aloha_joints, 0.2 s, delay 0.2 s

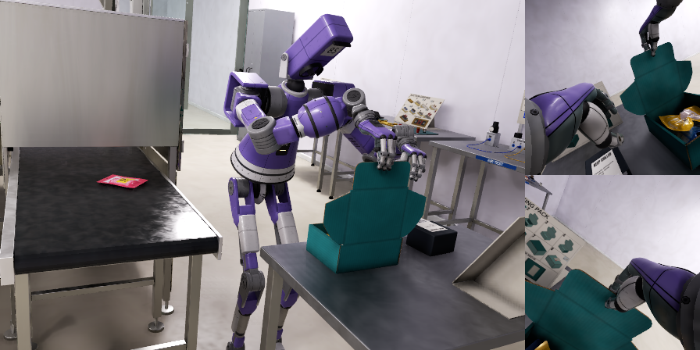R joints 100 15 -57 91 26 -89 52, 646 -2 322, 29 0 -96, 96 4 29, 0, tips 15 38 125, 21 53 126, 4 53 126, -13 53 123. L joints 27 48 9 129 54 -57 20, 497 244 233, 38 -32 -87, -89 14 -44, 39, tips 15 -20 124, 24 -74 125, 6 -74 125, -10 -40 66. Torso joints 435. Base. Camera 1661 -908 612, -86 44 -26, 43 90 9
[0.470, 0.841, 0.152, 2.246, 0.942, -0.998, 0.352, 0.41, 0.015, -0.020, 0.124, 0.024, -0.074, 0.125, 0.006, -0.074, 0.125, -0.010, -0.040, 0.066, 1.742, 0.258, -0.996, 1.581, 0.452, -1.547, 0.915, 0.00, 0.015, 0.038, 0.125, 0.021, 0.053, 0.126, 0.004, 0.053, 0.126, -0.013, 0.053, 0.123, 0.435, 0.000, 0.000, 0.000]

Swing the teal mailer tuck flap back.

[0.472, 0.841, 0.149, 2.245, 0.941, -0.999, 0.352, 0.41, 0.015, -0.020, 0.124, 0.024, -0.074, 0.125, 0.006, -0.074, 0.125, -0.010, -0.040, 0.066, 1.635, 0.358, -1.107, 1.852, 0.152, -1.499, 1.085, 0.00, 0.019, 0.069, 0.109, 0.020, 0.036, 0.117, 0.005, 0.045, 0.121, -0.012, 0.045, 0.120, 0.435, 0.000, 0.000, 0.000]
